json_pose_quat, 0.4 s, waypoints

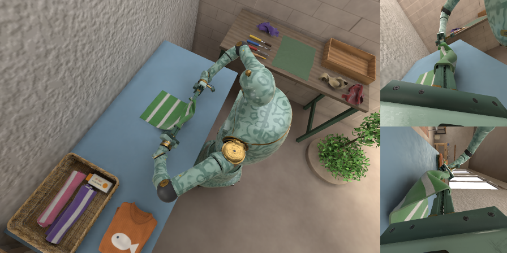R 393 -105 133, 0 100 -6, -22 5 97, 4. L 396 130 133, -1 -100 -5, -77 4 -64, 3. Base. Camera 232 576 1148, 9 -43 -90, -90 -43 12
{"right": {"position": [0.393, -0.105, 0.133], "rotation": [0.076, -0.083, 0.722, 0.683], "gripper": 0.004}, "left": {"position": [0.396, 0.130, 0.133], "rotation": [0.295, 0.306, -0.658, 0.622], "gripper": 0.003}, "base": [0.000, 0.000, 0.000]}

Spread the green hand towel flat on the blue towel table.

{"right": {"position": [0.394, -0.105, 0.128], "rotation": [-0.009, 0.009, 0.730, 0.683], "gripper": 0.000}, "left": {"position": [0.398, 0.130, 0.129], "rotation": [0.301, 0.316, -0.658, 0.614], "gripper": 0.006}}
